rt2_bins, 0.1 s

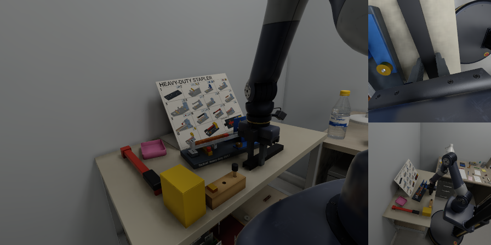R 408 -98 15, 0 0 -100, -97 -26 0, 27. Camera 24 268 318, 90 -31 -31, -35 -93 -8

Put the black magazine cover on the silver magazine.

0 129 128 135 128 128 128 252
